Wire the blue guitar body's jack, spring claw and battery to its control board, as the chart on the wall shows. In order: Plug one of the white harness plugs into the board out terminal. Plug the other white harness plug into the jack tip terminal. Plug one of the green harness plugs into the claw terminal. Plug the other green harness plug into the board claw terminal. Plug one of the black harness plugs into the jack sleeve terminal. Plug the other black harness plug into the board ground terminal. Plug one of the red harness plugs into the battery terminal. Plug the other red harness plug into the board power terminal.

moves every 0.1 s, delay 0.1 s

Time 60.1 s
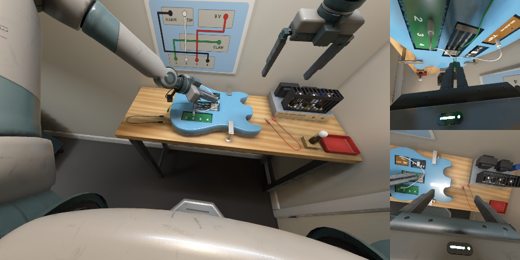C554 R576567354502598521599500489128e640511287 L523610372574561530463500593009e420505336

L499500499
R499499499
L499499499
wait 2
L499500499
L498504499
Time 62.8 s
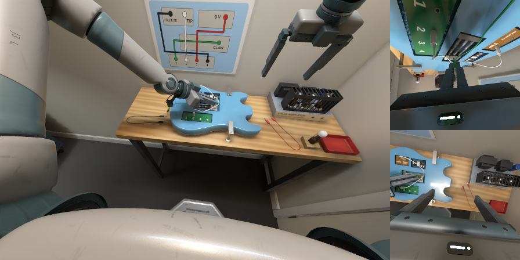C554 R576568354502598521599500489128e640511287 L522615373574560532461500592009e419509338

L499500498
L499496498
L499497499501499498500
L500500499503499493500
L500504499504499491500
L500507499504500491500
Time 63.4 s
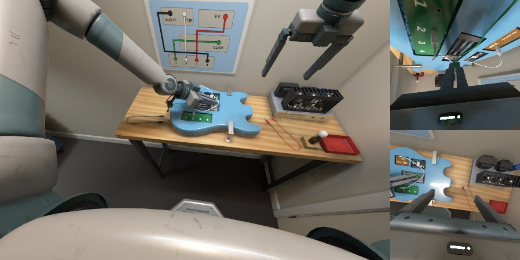C554 R576567354502598521599500489128e640511287 L522614372576556533460500592009e416512339

L499510499
L499512500
L499513500
L499513500
hold
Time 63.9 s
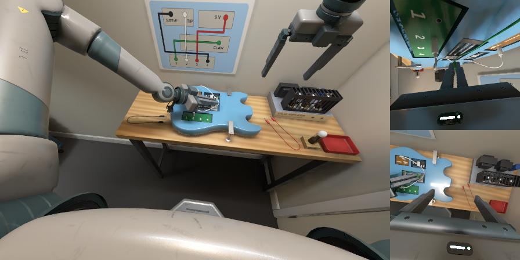C554 R576568354502598521599500489128e640511288 L523615373580549535460499592009e411520341

hold
hold
hold
L496508499
L496504499
L496500499
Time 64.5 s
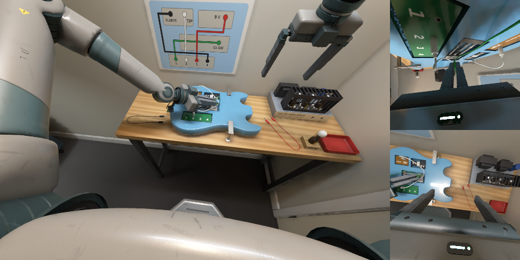C554 R576568354502598521599500489128e640511288 L523615373580549535460499592009e411520341

L497496499
L497492499
L498489499
L499490498
hold
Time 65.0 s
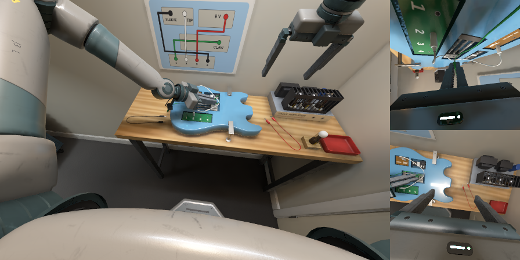C554 R576567354502598521599500489128e640511287 L522612372578552534460500592008e413515338

hold
hold
L500500500502500495500
L501502500503500492500
L500504500503500492500
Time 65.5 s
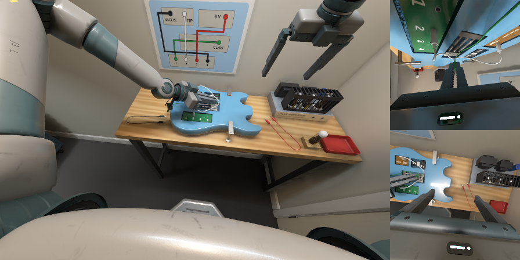C554 R576567354502598521599500489128e640511287 L523612372580549535460500592009e410518339

L500506500
L499508499
L500508499
hold
hold
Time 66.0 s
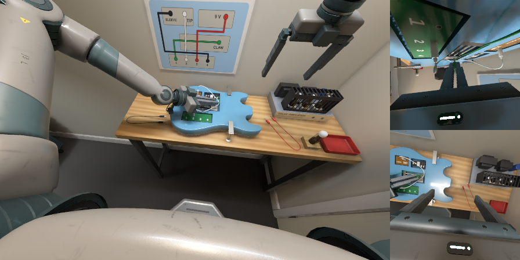C554 R576567354502598521599500489128e640511287 L523615372582544536460500592008e407525340

hold
L500505499
L500510499
L500515499
L499517499
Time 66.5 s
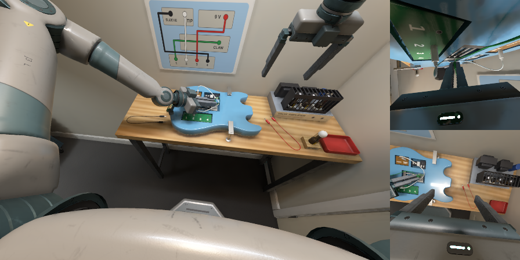C554 R576567354502598521599500489128e640511287 L523617373583543536460500592008e407528341

L499515499
hold
hold
hold
hold
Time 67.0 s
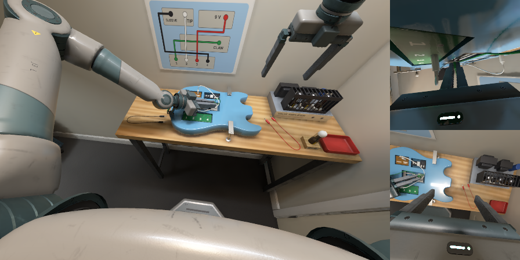C554 R576568354502598521599500489128e640511288 L523619373583542536460500592008e406531342

hold
L499503499
L499498499
L499496499
hold
hold
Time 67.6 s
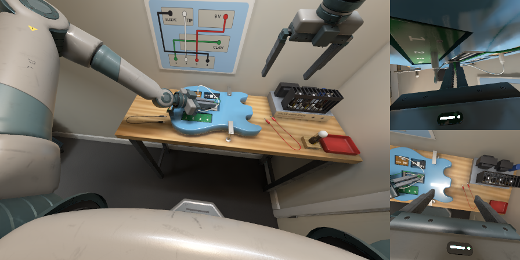C554 R576568354502598521599500489128e640511287 L523618372582545535460500592008e407528341

hold
hold
hold
L499497499501500499510
L498497498501500499509
L491496494
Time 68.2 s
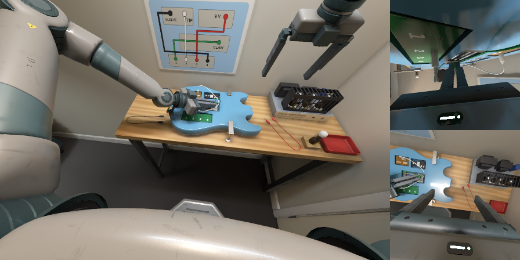C554 R576567354502598521599500489128e640510286 L523618373582545536460500592018e407528341

L483493491
L474485489
L469476487
L472465487e469472478
L476456490
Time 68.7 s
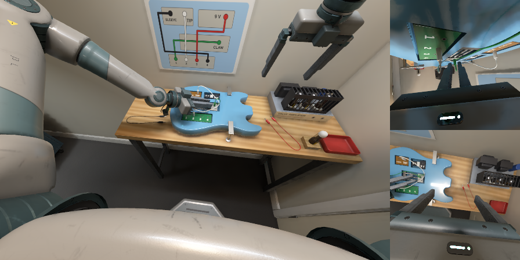C554 R576568354502598521599500489128e640511287 L515612369582544536460500592017e397522335

L474450495
L468449500
L458453503
L450459504
L444466506500500500500
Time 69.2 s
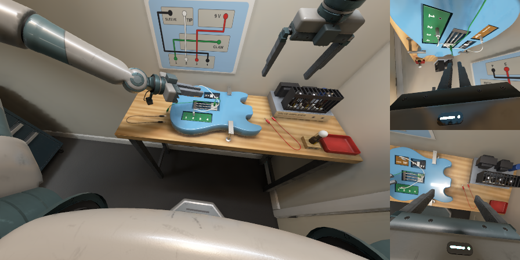C554 R576567354502598521599500489128e640510287 L501592368582544536460500592017e378512320

L441471507
L439475507
L440478506
L445482505e454544458
L454486504e464544466
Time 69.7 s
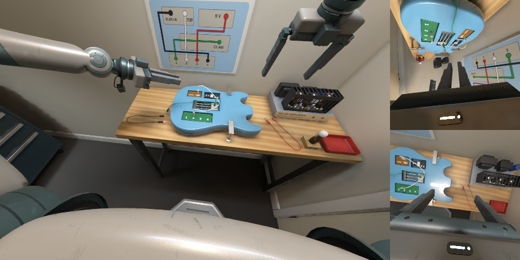C554 R576567354502598521599500489128e640510287 L477581371582544536460500592017e354524299

L467491503
L481495502
hold
hold
L500498499
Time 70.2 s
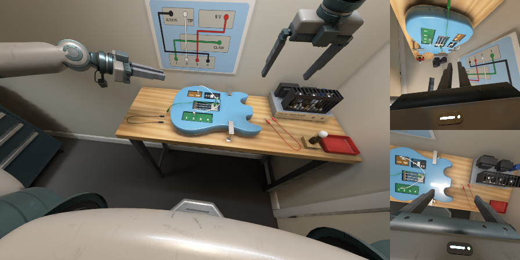C554 R576567354502598521599500489128e640511287 L466579372582544536460500592017e348533292

hold
hold
hold
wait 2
L502499498
hold
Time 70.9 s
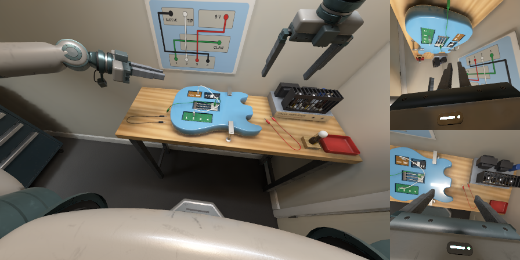C554 R576567354502598521599500489128e640511287 L466579372582544536460500592017e348533292

L502499498
hold
hold
hold
L500506498500507509509
L498515498499514518500
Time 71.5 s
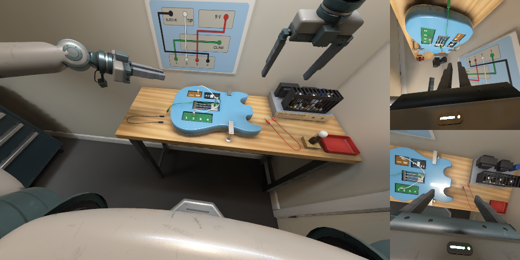C554 R576567354502598521599500489128e640511287 L466579372582546535461499592026e349532293

L497527499498520524500e522492532
L496538500498522526500e529492539
L495549500497524526500
L494556500497525525500
L494561499496525523500
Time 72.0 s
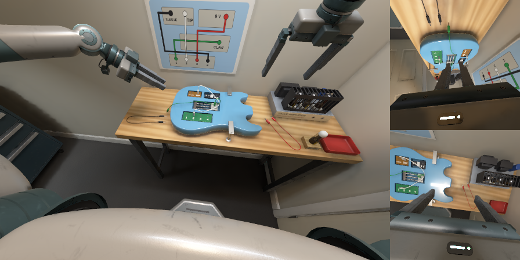C554 R576567354502598521599500489128e640511287 L465595372567573508494494600026e360529308

L494561499496524521500e544505547
L496552498496518515500e535506536
L497539498498510509500
L498525498
L498515498
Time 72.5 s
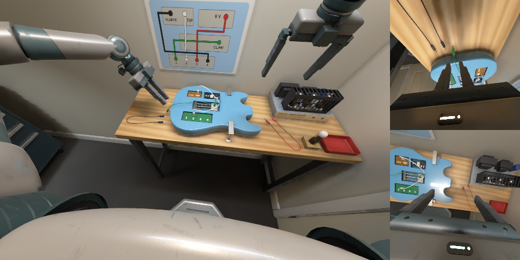C554 R576568354502598521599500489128e640511286 L463616372552585491518500598026e371532320

L499507499
hold
L501501500
hold
hold
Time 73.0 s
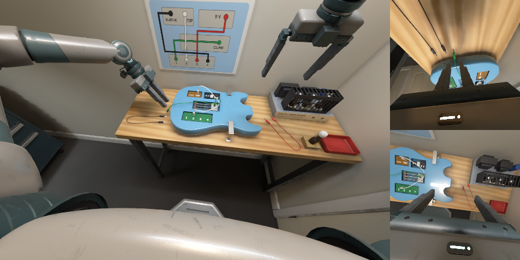C554 R576567354502598521599500489128e640511287 L463618372551585491517500598026e371532321

hold
hold
hold
hold
L499499499
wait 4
L501509499
L502518499
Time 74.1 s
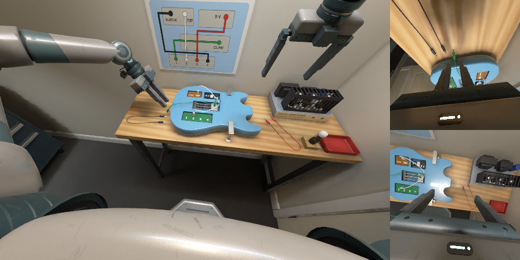C554 R576567354502598521599500489128e640511287 L463619372551585491517500598026e371533321

L502525498
L501525499501500501500
L501521499
L500515499
L500509498
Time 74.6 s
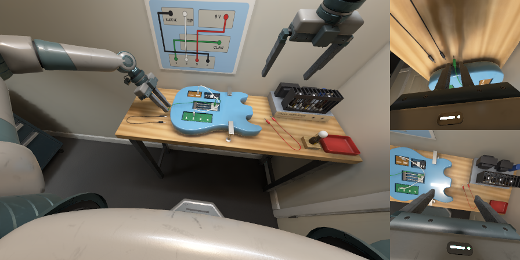C554 R576568354502598521599500489128e640511287 L463628372550586491517500598026e373537323

hold
hold
L500499499500500500474
hold
hold
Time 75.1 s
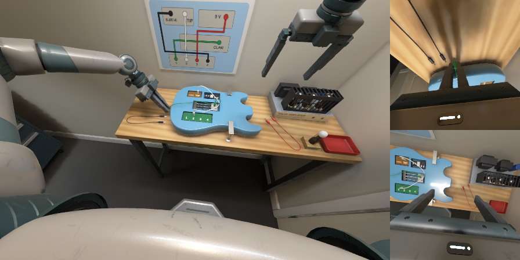C554 R576567354502598521599500489128e640511287 L463630372550586491517500598008e373538323

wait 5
L500486499e502492500
L501471499500500499500e500485497
L504454498500498497500
L509444494500496493500
L519441487499494487500
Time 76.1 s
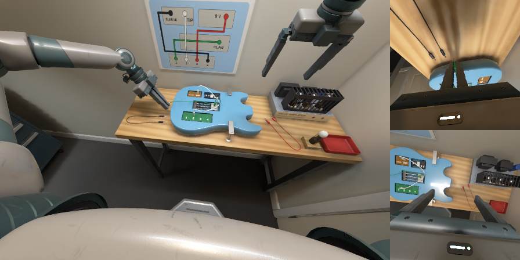C554 R576567354502598521599500489128e640510287 L464620372552585492516499599008e370532320

L530444480499492482500
L541453474499491478500e481506483
L549465469498490475500e484514487
L552486467498489472500e484531490
L547506469497489471500e485548493
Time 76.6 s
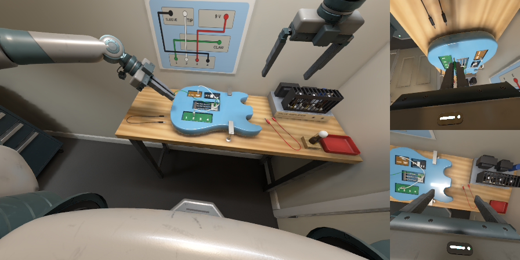C554 R576567354502598521599500489128e640511287 L479600364574568499504497600008e363534313

L532520478498491477500
L517526488498495486500
L507523495
L503517498
hold
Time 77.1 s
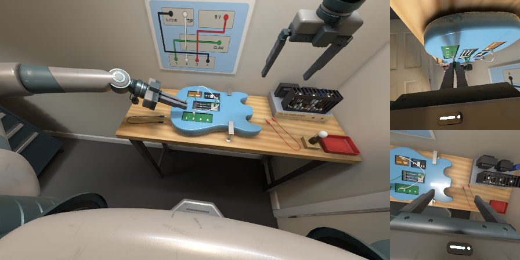C554 R576568354502598521599500489128e640511287 L489608357588548505494500600008e361550312

L501504498
hold
hold
L500500499
hold
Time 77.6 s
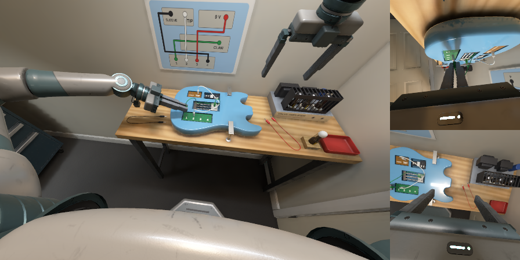C554 R576568354502598521599500489128e640511287 L489610357588548505494500600008e361551313

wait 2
L500504499501499500500
L500509499501499501500
L500513499
L500512499
L500511500
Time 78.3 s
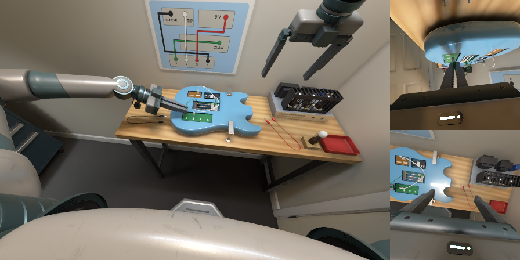C554 R576568354502598521599500489128e640511287 L489614357587549506493500600008e361552313

L500509499
hold
hold
L500501499
hold
hold
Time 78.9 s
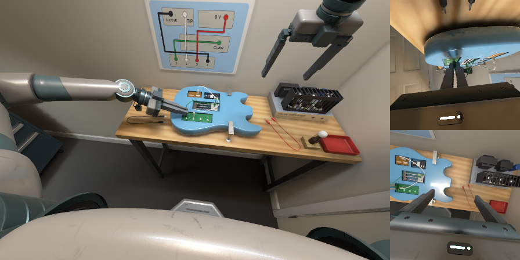C554 R576568354502598521599500489128e640511287 L489616357587548506493500600008e361554313

L500505499
L500510499
L500514499
L500516499
L500514499500500501500
hold
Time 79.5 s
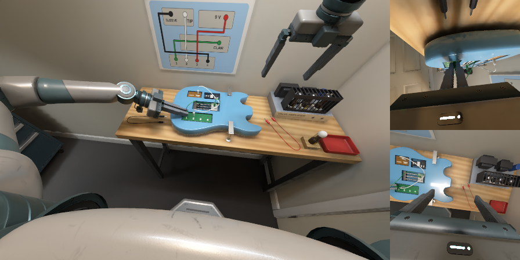C554 R576568354502598521599500489128e640511287 L490619357588547506494499600008e361558313

hold
hold
hold
hold
L500504499
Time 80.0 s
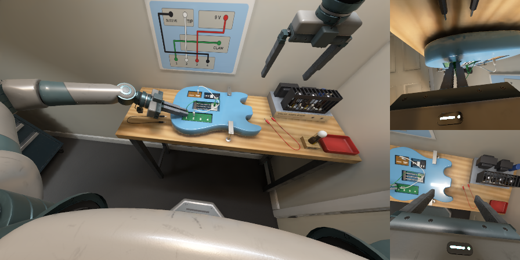C554 R576568355502598521599500489128e640511288 L490619358588546506493499600009e361558314

L500498499
L500496499
hold
hold
hold
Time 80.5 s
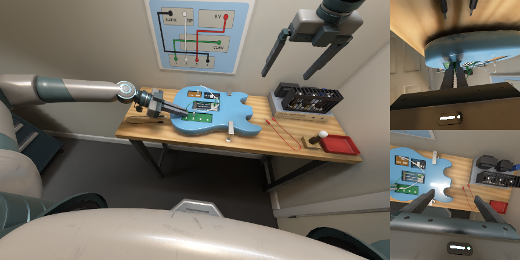C554 R576568354502598521599500489128e640511287 L489619357587549506494500600008e362555314

hold
hold
L500497499500500499510
L498497499500500499509
L491496498
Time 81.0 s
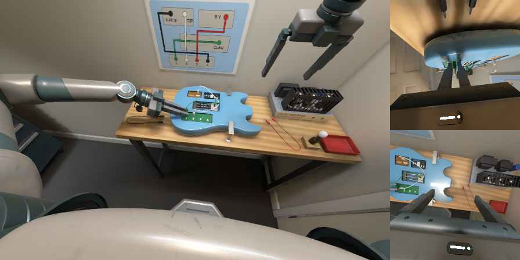C554 R576568354502598521599500489128e640511287 L489618357587549506494500600017e361555314

L483493498500500500500
L475485497
L470477497500500500509e480490477
L471467497500500501500
L474461497500501503500
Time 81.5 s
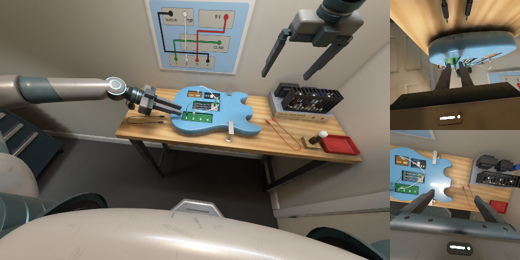C554 R576567354502598521599500489128e640511287 L480611356587549506493500600026e355552306

L470461497500502508500
L462469497500503513500
L454491497499504515500
L451514497499504515500
L456538497499504514500e497499495
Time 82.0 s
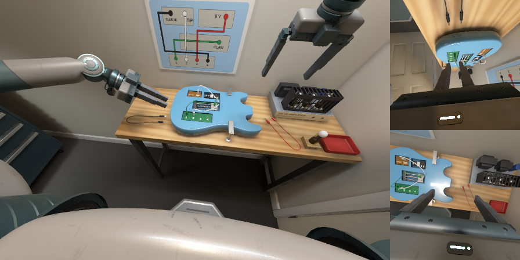C554 R576567354502598521599500489128e640511287 L464602356578562503497499600026e349543297

L466549498499504512500
L479547498499502509500
L490538499500501505500
L497525499
L499515499
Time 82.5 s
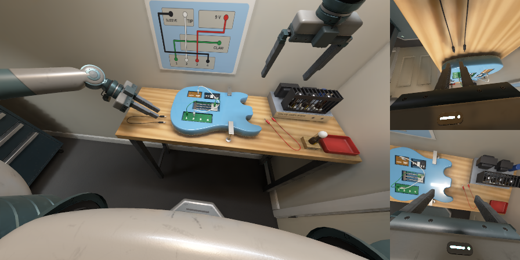C554 R576568354502598521599500489128e640511287 L455620355571570499500500600026e350546298

L500507498
L500503499
hold
hold
L501499499
hold
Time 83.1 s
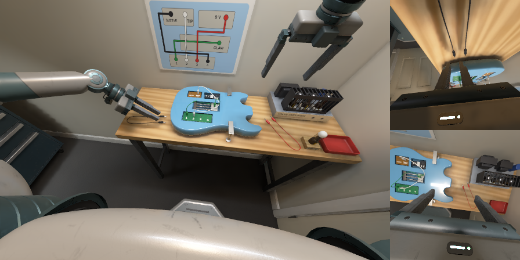C554 R576568354502598521599500489128e640511287 L455623355571570500500500600026e350547298

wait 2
L501509499
L501518500500499501500
L501525500
L501525500
L500520499
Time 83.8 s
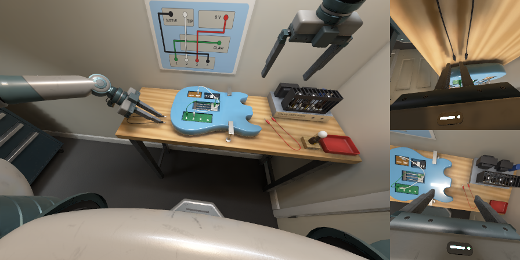C554 R576568354502598521599500489128e640511287 L455629355570571500500500600026e351549300

L500515499
L500508498
hold
hold
L501500499501500500474
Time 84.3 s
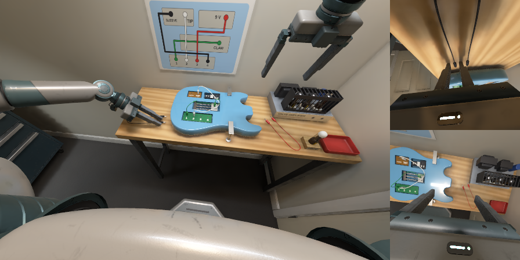C554 R576568354502598521599500489128e640511287 L455633355570571500500500600027e351551301

hold
hold
hold
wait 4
L500485500e501492500
L500470500503501502500e498485496
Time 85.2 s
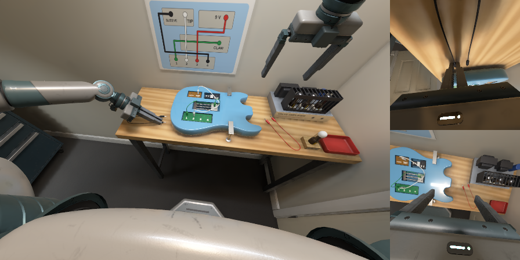C554 R576568354502598521599500489128e640511287 L455633355570571501500500600008e351551301

L501453501511504506500e496474492
L501445502520507510500e495468489
L503440505526510514500
L505440509529512517500
L508442515529513519500
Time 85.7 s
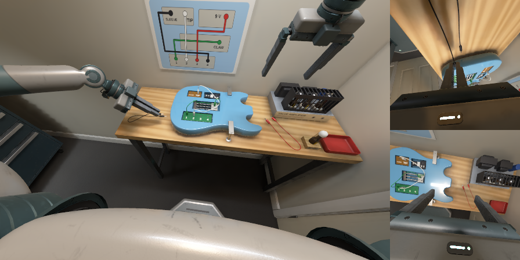C554 R576567354502598521599500489128e640511287 L455614357562578512509478597008e350538297

L510444521528514520500
L513449528527514521500e527456522
L516456535526514522500e535453528
L519465543524514524500
L522473551523514525500
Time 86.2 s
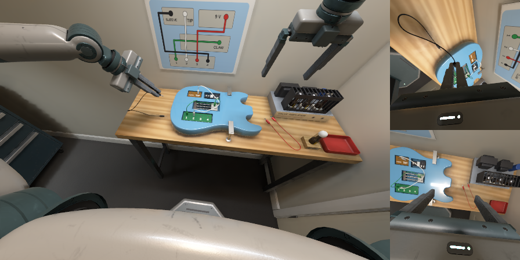C554 R576567354502598521599500489128e640511287 L460593368542585533539450578008e361520305

L525483557521515526500
L527491559520515527500e566470545
L529500558519514528500e573474544
L531506554518514529500e578478542
L534512546516514530500
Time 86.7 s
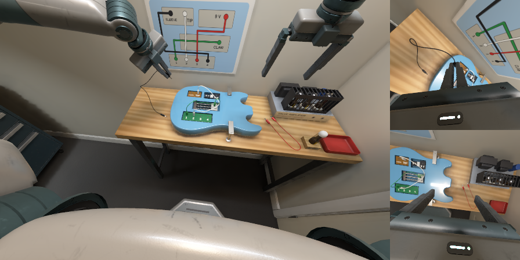C554 R576567354502598521599500489128e640511287 L470588391518584551572454552008e387507323

L535517535515514531500
L535522518513513532500e580508536
L535526503511512532500
L536531488509510529500
L534534481507508523500
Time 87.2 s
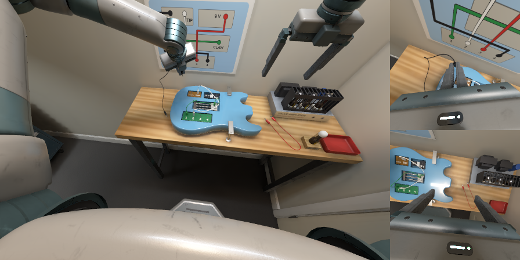C554 R576567354502598521599500489128e640510287 L484596402492576565594485529008e420507337

L527535481504505515500
L517531487
L507524493
L502516497e503518507
L500509498e496517506
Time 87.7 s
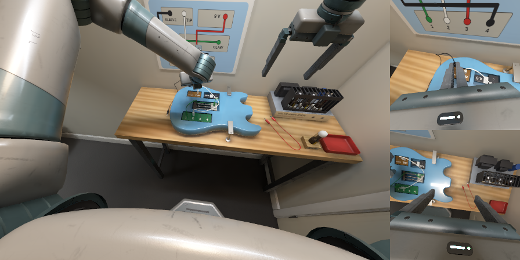C554 R575567354502598521599500489128e639510287 L493609397483571569597500524008e434514342

Le494516505
hold
hold
hold
L498499499
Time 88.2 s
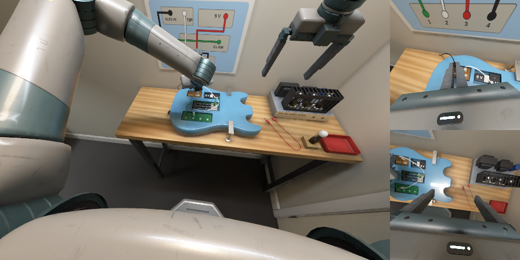C554 R576567354502598521599500489128e640510287 L494610397483571569597500524008e433517343

hold
hold
hold
hold
L498499499
